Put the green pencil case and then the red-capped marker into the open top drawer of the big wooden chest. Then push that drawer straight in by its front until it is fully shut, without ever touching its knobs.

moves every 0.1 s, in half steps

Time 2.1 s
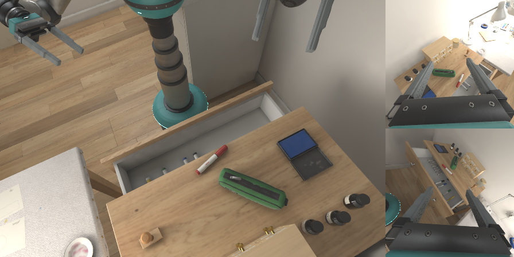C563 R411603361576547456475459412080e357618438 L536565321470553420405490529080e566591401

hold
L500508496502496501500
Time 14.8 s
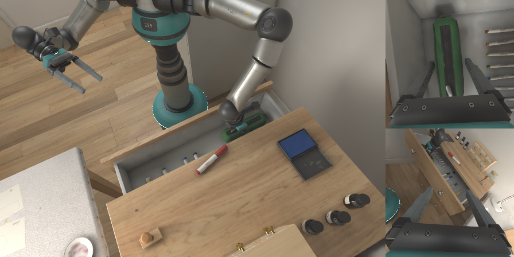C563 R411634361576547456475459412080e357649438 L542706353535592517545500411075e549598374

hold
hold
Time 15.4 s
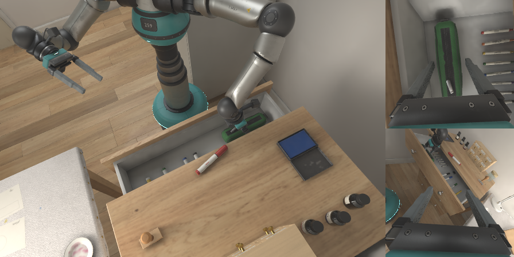C563 R411634361576547456475459412080e357649438 L541699352536592517543500410075e551595376

L490440492500514500500
L490442492502520501496
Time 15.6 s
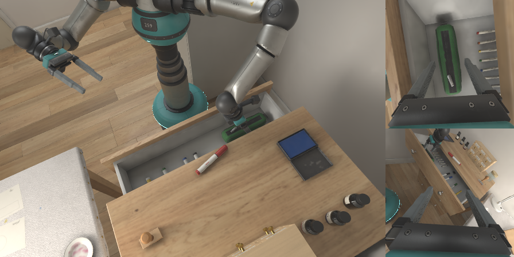C563 R411634361576547456475459412080e357649438 L540693351536592515539500408071e552593378

L492452493502528501500
L496462494502534501496
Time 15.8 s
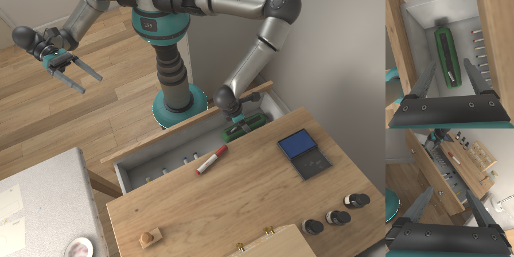C563 R411634361576547456475459412080e357649438 L538687350537592511529500404067e554590381

L497468492503536499500e513494518
L495470490503538499496e513496518
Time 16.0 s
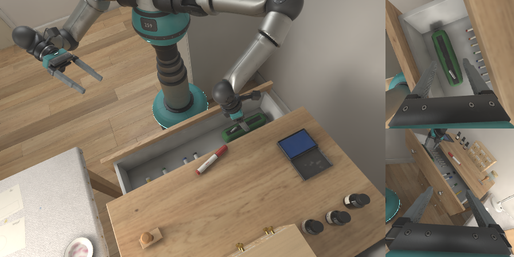C563 R411634361576547456475459412080e357649438 L538684349538592507516501401063e555590383

L495470492502538501500e512492519
L496470494502538501496
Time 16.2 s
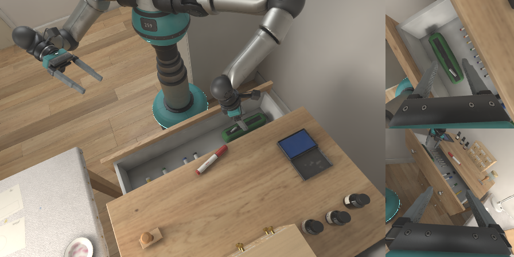C563 R411634361576547456475459412080e357649438 L538681348539592503505501400059e557589385

L495470492500538500500
L495470492502538501500
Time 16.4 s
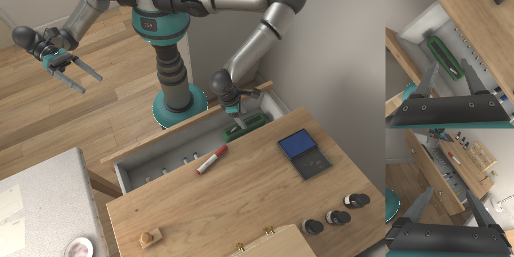C563 R411634361576547456475459412080e357649438 L537677347538592496487501401055e558588388

L494470493502538501500
L494472493502536501500
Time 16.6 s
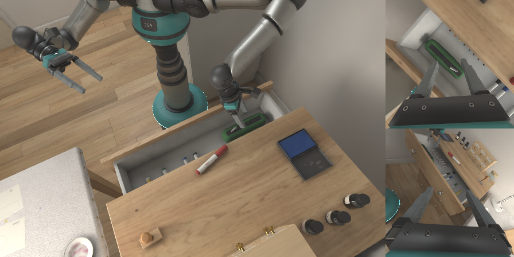C563 R411634361576547456475459412080e357649438 L536674347537592491472502404055e559587391

L495472492502536501500
L495470492502538501500
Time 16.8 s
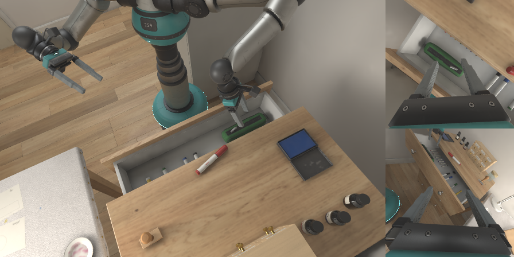C563 R411634361576547456475459412080e357649438 L535671346535593487459503409055e560585393

L493474491502538501500
L490476488502538501500
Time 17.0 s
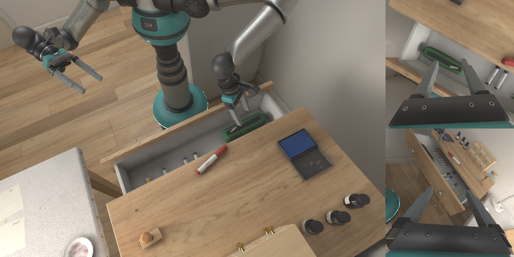C563 R411634361576547456475459412080e357649438 L534668345533593482446503416055e561583396

L487480482502538501500
L484484479500538500500
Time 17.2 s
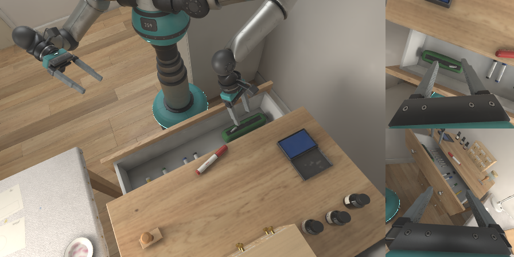C563 R411634361576547456475459412080e357649438 L533665343530593478435503424055e561581397

L484488475500538500500e498490506
L483490472502538501500e497492501
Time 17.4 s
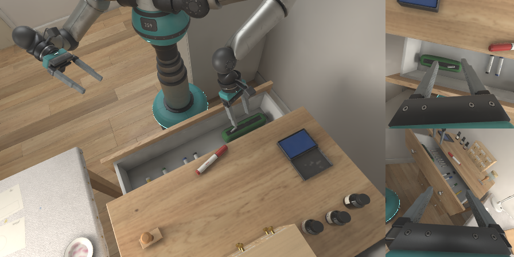C563 R411634361576547456475459412080e357649438 L531664340526593474424503435055e561580398

L482490474501538503500
L482490474501538503500
